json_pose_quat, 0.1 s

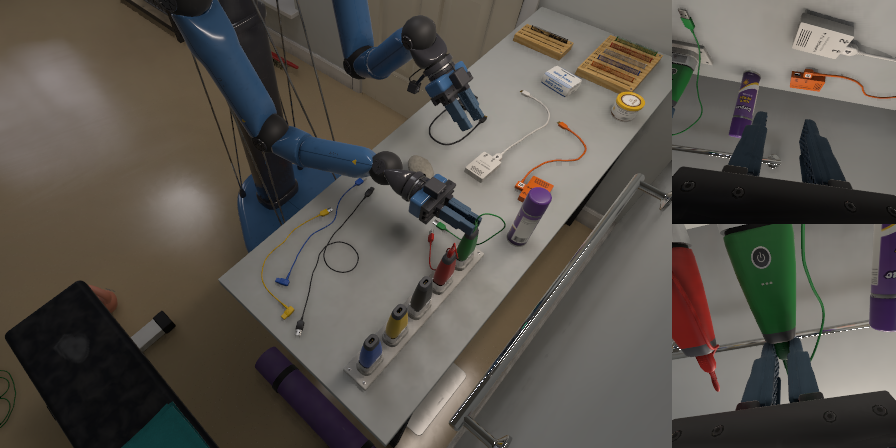R 742 -104 147, 100 0 0, 0 100 0, 14. L 584 119 173, 76 0 -65, 0 100 0, 36. Camera 914 -629 900, -41 38 -83, 72 69 -4
{"right": {"position": [0.742, -0.104, 0.147], "rotation": [0.706, -0.003, 0.708, 0.000], "gripper": 0.014}, "left": {"position": [0.584, 0.119, 0.173], "rotation": [0.420, 0.002, 0.907, -0.001], "gripper": 0.036}}

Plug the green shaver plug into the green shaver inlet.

{"right": {"position": [0.743, -0.104, 0.146], "rotation": [0.708, -0.003, 0.706, 0.000], "gripper": 0.000}}
